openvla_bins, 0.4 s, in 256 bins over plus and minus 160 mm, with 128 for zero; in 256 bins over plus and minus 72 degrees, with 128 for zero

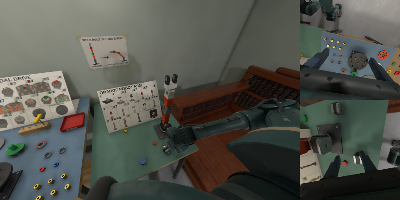R 120 239 575, -11 48 87, 51 78 -36, 53. L -456 194 145, 0 79 62, -93 23 -29, 110. Base. Head -22 38. Camera 622, 0 -79 -62

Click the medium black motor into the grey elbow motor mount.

120 132 124 109 161 170 122 128 128 128 128 128 128 255 128 128 128 128 128
